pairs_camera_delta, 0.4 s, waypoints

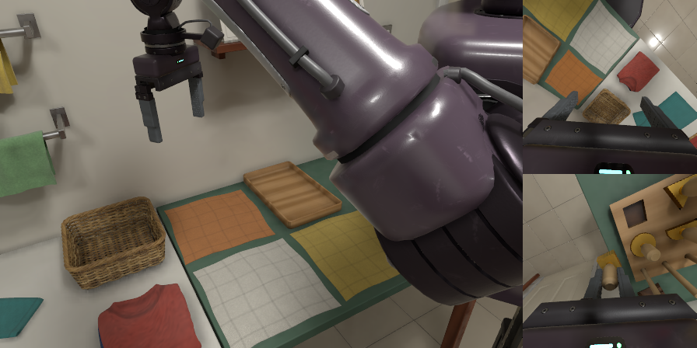R 564 -78 1144, 1 79 62, -98 12 -14, 24. L -146 -92 646, 4 86 50, -45 47 -76, 110. Base. Camera 648, -4 -86 -51

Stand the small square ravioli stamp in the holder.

R: position x=-24 y=+39 z=-60 rotation rx=+0.3 ry=+3.2 rz=+1.9 grip=-24 | L: position x=+0 y=+0 z=-1 rotation rx=+0.1 ry=+0.0 rz=+0.0 | base forward=+0 left=+0 turn_left=+0.0
